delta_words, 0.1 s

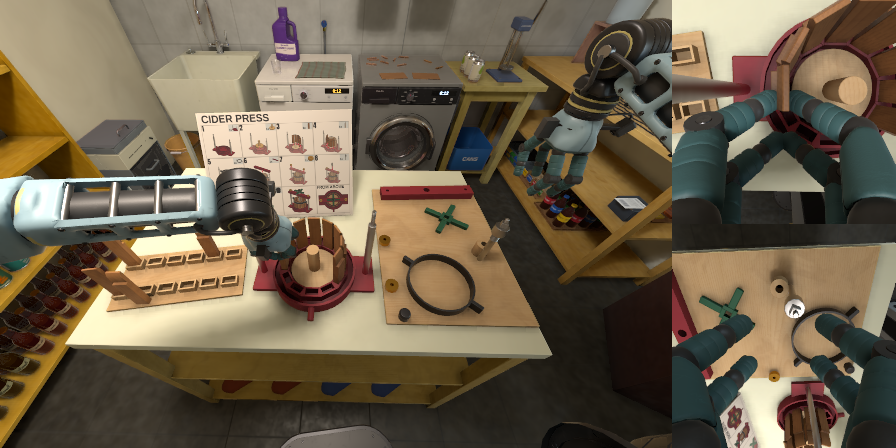R 396 322 412, -1 100 -1, -4 -1 -100, 45, tips 19 -30 131, 19 30 131, -19 30 131, -19 -30 131. L -121 436 330, -1 93 37, 100 1 -1, 2, tips 19 8 131, 19 -10 131, -19 -5 130, -19 5 130. Base. Head -6 48. Camera 1426, 0 74 67, 100 0 0

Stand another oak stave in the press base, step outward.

R close 1t500499500i500500500m500500500r500500500 L down 6 near 1 tipaway 0 close 2t500484492i500524486m500520487r500480487 B500500500
